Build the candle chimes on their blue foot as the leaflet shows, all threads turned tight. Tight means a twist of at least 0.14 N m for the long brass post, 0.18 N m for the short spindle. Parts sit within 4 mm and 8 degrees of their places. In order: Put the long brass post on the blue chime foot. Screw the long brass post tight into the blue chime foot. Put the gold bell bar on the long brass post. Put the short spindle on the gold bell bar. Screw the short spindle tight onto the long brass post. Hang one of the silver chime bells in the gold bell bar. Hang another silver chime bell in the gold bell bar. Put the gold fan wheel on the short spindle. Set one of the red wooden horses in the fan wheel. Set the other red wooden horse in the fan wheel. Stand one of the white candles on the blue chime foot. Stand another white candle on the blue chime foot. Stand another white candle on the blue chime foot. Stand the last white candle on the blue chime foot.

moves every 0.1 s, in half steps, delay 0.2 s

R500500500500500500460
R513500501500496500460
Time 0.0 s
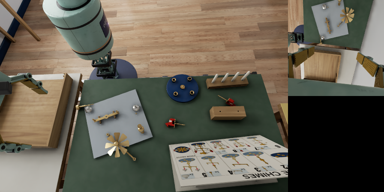C565 R392622290500600500496500400176e394446365

R532500501500490500460
R560500502500484500460
R583500502500478500460
R600500500500472500460
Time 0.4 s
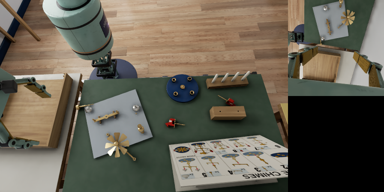C565 R399622290500600500502500400139e398446365

R606500499500470500460
R602500502501470498460
R595500502500472496460
R584500500500476496461
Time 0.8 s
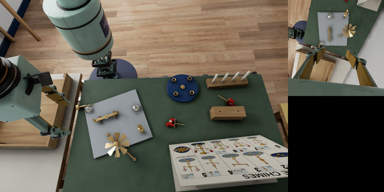C565 R421622291498600500524501403081e410447365

R575502499500478496500
R574506501500478496500
R579510501499476497500
R584520500499472497500
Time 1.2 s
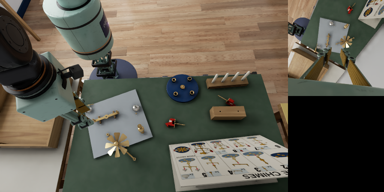C565 R439622291499600500541501409042e420448365

R591534501499468497500
R587550499500464496500
R580564500500464496500
R566580500499464497500
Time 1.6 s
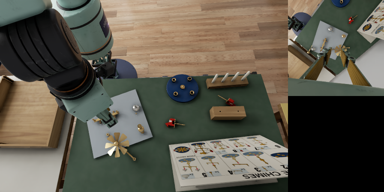C565 R458629291499600500562501421042e432454361

R551592501499466497500
R540598499498468496500
R533602499499468495500
R528598501498472496500
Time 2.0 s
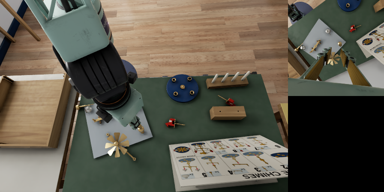C565 R470648291498600501580502440042e444466351

R520588498498480496500
R512570500498488496500
R503550499
R498528499
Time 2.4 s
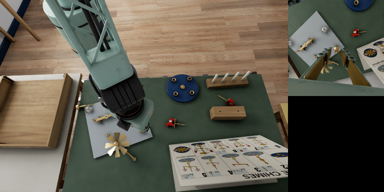C565 R475667291499600501589501454042e451479341

R498510499498500499500
hold
hold
hold
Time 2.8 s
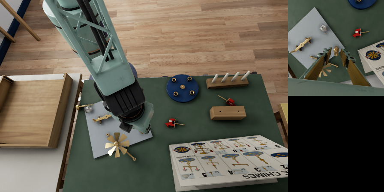C565 R475671291500600500589500455042e452481339

R500510500
R500522500
R501528498
R501526498
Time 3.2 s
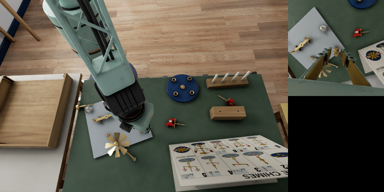C565 R475674291500600500589500455042e452483338

R500522500
R500520500
R500512500
hold
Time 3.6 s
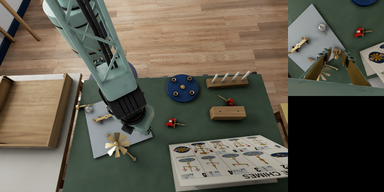C565 R475679291500600500589500455042e453487336

hold
R500498500500500500474
hold
hold
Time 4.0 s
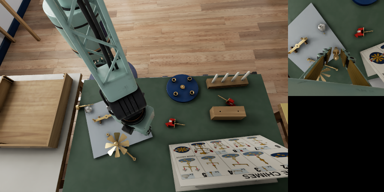C565 R475679291500600500589500455042e454487335

hold
hold
hold
hold
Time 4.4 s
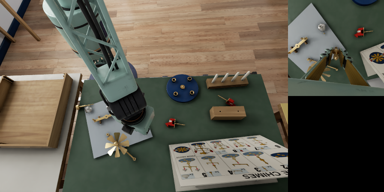C565 R475679291500600500589500455026e454487335

hold
R500482500
R501460503
R506438509500496500500
R519432519500490500500
R539450540502480501500
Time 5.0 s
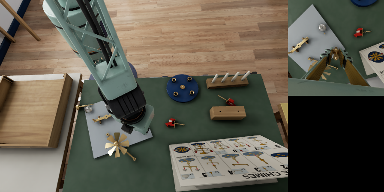C565 R475673291500600500589500455026e452481340

R557474560502470501500
R566492568502466501500
R568494569502464501500
R567498571501464498500
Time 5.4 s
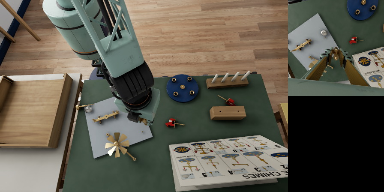C565 R485664301500600499596500471026e459474350

R567500571504466498500
R567500571504466498500
R568500569503464499500
R568498569503464499500
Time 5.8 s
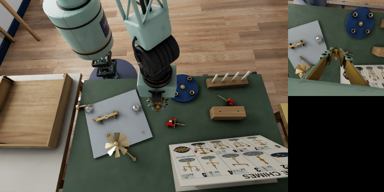C565 R499664317499600499600501498026e470473360

R566498568503466499500
R566498568504466498500
R568498569502466497500
R564498567502466497500
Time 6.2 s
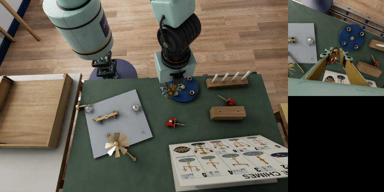C565 R514664332499600499597502525026e481472370

R560504563503468499500
R545518546503478499500
R527532528504488498500
R512536512502494497500
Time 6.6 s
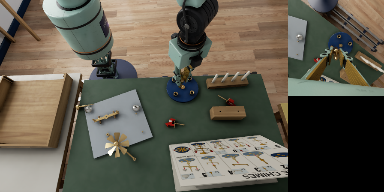C565 R528664346498600499588502548026e491474379

R502532501
R499518497
hold
hold
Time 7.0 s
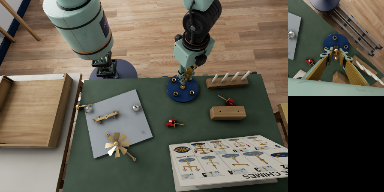C565 R530672349499600500586501551026e494478377

hold
hold
R500506500
R500514500
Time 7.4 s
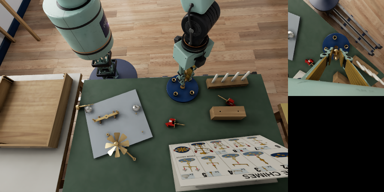C565 R530672349500600500586500551026e494478377

R500516500
R500512500
R500506500
hold
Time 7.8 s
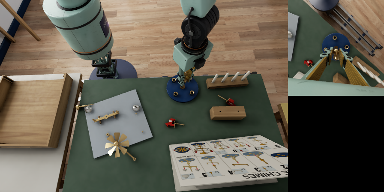C565 R530675349500600500586500551026e496481376

hold
R500500500501534498500
R500500500501568498500
R500500500500578500500
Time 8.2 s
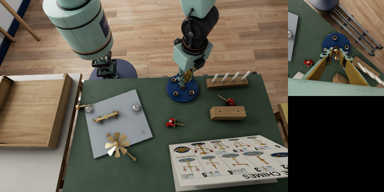C565 R530675349500600500591500542026e496481376

R500500500500580500500
R500500500499580497500
R500500500500580500500
R500500500500580500500
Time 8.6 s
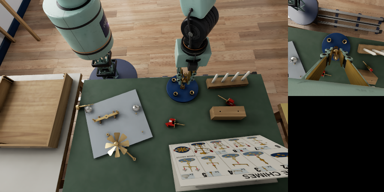C565 R530675349500600500598500482026e496481376

R500500500501580498500
R502500501500580500500
R502500501498580499500
R503500499498580499500
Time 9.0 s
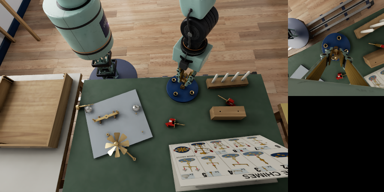C565 R530675349500600500570500429026e496481376

R501500498501580498500
R501500498500580500500
R501500498500580500500
R503500499498580499500
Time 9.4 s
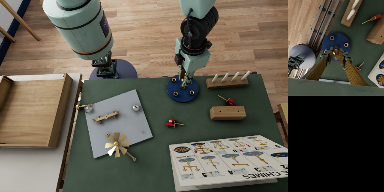C565 R530675349500600500516500401026e496481376

R501500498498580499500
R501500498500580500500
R501500498500578500500
R501500498498580499500
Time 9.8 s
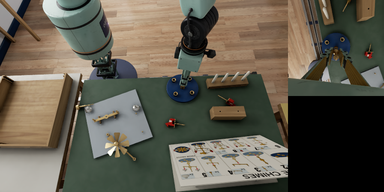C565 R530675349500600500456500410026e496481376

R501500498498580499500
R501500498498580499500
R501500498500580500500
R501500498500580500500
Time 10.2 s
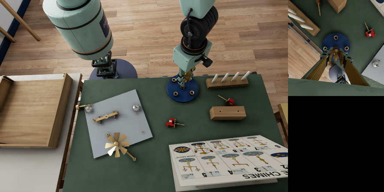C565 R530675349500600500412500452026e496481376

R501500498500580500500
R501500498498580499500
R501500498498580499500
R501500498500580500500
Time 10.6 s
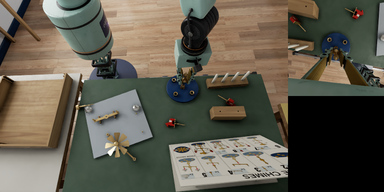C565 R530675349500600500401500512026e496481376

R499500497500580500500
R499500497500580500500
R500500500498580499500
R500500500498580499500
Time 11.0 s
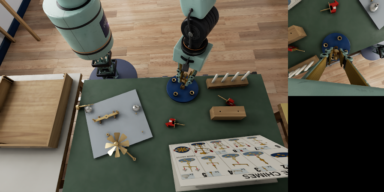C565 R530675349500600500426500567026e496481376

R498500499500580500500
R498500499500580500500
R498500499500580500500
R500498500500580500500
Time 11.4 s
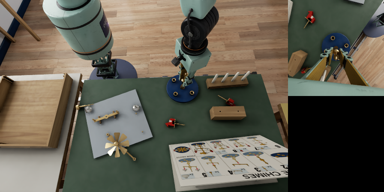C565 R530675349500600500478500598026e496481376

R500498500500580500500
R500498500500558500500
R500498500500526500500
hold
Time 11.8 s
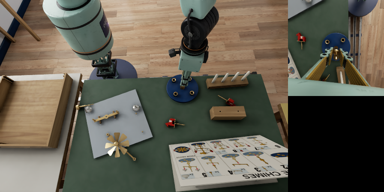C565 R530675348500600500533500595026e496481376

hold
R499500502500498500510
R499500502500498500508
R500500500500500500500
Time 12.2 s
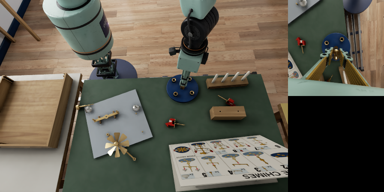C565 R530675349500600500535500594027e496481376

hold
R500500500
R500500500500494500500
R500500500500490500500
